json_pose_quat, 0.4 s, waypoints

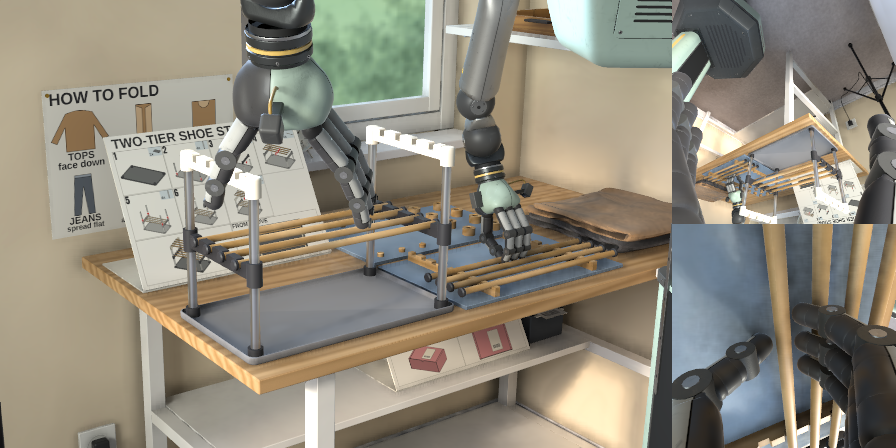R 75 -587 35, -22 31 -93, -54 76 38, 16, tips 0 -18 145, 23 15 147, 0 16 146, -23 17 146. L 460 361 405, -4 -26 -97, 99 -14 0, 126, tips 0 76 145, 23 -74 147, 0 -74 147, -23 -74 147. Base. Camera 419 1316 666, 0 -96 -29, -100 0 1
{"right": {"position": [0.075, -0.587, 0.035], "rotation": [0.057, 0.298, -0.935, -0.182], "gripper": 0.016, "thumb": [0.000, -0.018, 0.145], "index": [0.023, 0.015, 0.147], "middle": [0.000, 0.016, 0.146], "ring": [-0.023, 0.017, 0.146]}, "left": {"position": [0.460, 0.361, 0.405], "rotation": [0.085, 0.750, 0.648, -0.101], "gripper": 0.126, "thumb": [0.000, 0.076, 0.145], "index": [0.023, -0.074, 0.147], "middle": [0.000, -0.074, 0.147], "ring": [-0.023, -0.074, 0.147]}, "base": [0.000, 0.000, 0.000]}

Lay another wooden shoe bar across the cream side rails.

{"right": {"position": [0.076, -0.587, 0.035], "rotation": [0.057, 0.293, -0.936, -0.185], "gripper": 0.000, "thumb": [0.000, -0.012, 0.145], "index": [0.023, 0.010, 0.147], "middle": [0.000, 0.008, 0.146], "ring": [-0.023, 0.011, 0.146]}, "base": [0.000, -0.001, 0.000]}
